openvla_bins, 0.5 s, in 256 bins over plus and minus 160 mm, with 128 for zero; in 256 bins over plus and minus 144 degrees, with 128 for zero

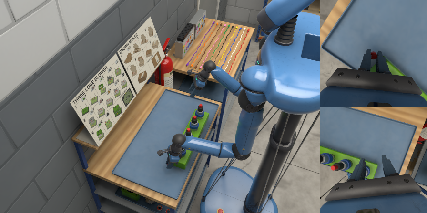R 204 -91 1947, -41 65 64, -5 -71 70, 47. L 50 335 1742, -22 70 68, -13 -71 69, 19. Base. Camera 1557, -2 -70 -71

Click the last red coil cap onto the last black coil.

128 128 128 128 128 128 128 147 40 114 128 132 133 0 128 128 128
